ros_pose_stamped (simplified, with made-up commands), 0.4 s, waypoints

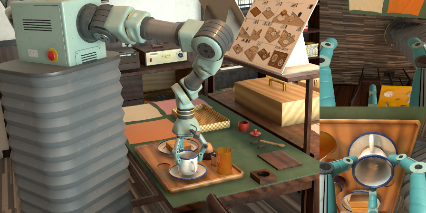R 176 -404 76, 0 1 -100, -46 89 1, 66, tips 0 -41 146, 37 21 146, -35 20 146. L 393 343 484, 0 0 -100, 0 -100 0, 142, tips 0 82 147, 71 -41 147, -71 -41 147. Base. Camera -961 -1205 702, 75 60 -30, 61 -79 -6
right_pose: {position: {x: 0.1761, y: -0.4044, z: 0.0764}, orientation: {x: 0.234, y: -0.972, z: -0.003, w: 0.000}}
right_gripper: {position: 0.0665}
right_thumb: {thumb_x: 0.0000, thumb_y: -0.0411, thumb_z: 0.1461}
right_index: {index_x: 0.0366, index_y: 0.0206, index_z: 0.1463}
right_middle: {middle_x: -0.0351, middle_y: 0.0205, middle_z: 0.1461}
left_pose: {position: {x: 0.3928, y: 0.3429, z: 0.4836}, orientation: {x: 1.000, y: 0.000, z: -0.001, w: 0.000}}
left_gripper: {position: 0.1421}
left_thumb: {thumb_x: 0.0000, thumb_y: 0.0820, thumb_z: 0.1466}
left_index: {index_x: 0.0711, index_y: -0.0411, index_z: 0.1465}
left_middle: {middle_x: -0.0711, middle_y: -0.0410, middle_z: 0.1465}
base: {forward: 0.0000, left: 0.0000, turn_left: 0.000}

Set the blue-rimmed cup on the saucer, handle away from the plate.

right_pose: {position: {x: 0.1767, y: -0.4043, z: 0.0686}, orientation: {x: 0.235, y: -0.972, z: -0.003, w: 0.000}}
right_gripper: {position: 0.0521}
right_thumb: {thumb_x: 0.0000, thumb_y: -0.0291, thumb_z: 0.1437}
right_index: {index_x: 0.0205, index_y: 0.0118, index_z: 0.1423}
right_middle: {middle_x: -0.0193, middle_y: 0.0111, middle_z: 0.1417}
left_pose: {position: {x: 0.3926, y: 0.3428, z: 0.4837}, orientation: {x: 1.000, y: 0.000, z: -0.001, w: 0.000}}
